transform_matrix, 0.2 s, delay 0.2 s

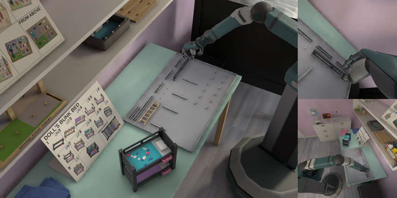R 169 -676 113, -5 -2 -100, 21 -98 1, 19, tips 15 30 125, 24 64 126, 6 64 125. Base. Camera 1421 298 1508, -45 -48 -75, -72 69 -1
matrix: 0.976 0.211 -0.051 0.169 0.211 -0.977 -0.017 -0.676 -0.054 0.006 -0.999 0.113; gripper: 0.019; thumb: 0.015 0.030 0.125; index: 0.024 0.064 0.126; middle: 0.006 0.064 0.125
base: 0.000 0.000 0.000

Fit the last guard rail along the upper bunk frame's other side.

matrix: 0.962 0.265 -0.066 0.199 0.264 -0.964 -0.018 -0.701 -0.068 0.000 -0.998 0.072; index: 0.023 0.063 0.126; middle: 0.006 0.063 0.125
